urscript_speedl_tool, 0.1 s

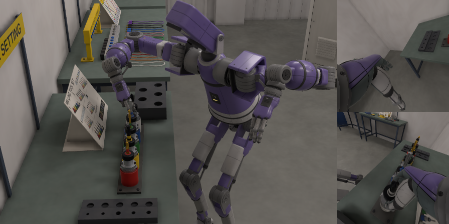R -191 1061 1887, 31 92 22, 16 18 -97, 51, tips 15 13 124, 24 79 125, 7 80 125, -11 43 56. L 322 895 1392, 0 100 0, 55 0 83, 96, tips 15 12 123, 21 -106 124, 4 -106 125, -13 -107 122. Base. Camera 1217, -1 50 86, 100 1 0

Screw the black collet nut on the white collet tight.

speedl(in_tool([0.000, 0.000, 0.000, 0.72, -0.34, -1.88]), a=5) # right
rq_move(110) # right
set_thumb([0.000, 0.000, 0.000]) # right
set_index([0.000, 0.000, 0.000]) # right
set_middle([0.000, -0.012, 0.001]) # right
set_ring([0.000, -0.020, 0.041]) # right
speedl(in_tool([0.000, 0.000, 0.000, 0.00, 0.00, 0.00]), a=5) # left
rq_move(0) # left
set_thumb([0.000, 0.000, 0.000]) # left
set_index([0.000, 0.000, 0.000]) # left
set_middle([0.000, 0.000, 0.000]) # left
set_ring([0.000, 0.000, 0.000]) # left
set_base([0.000, 0.000, 0.00])
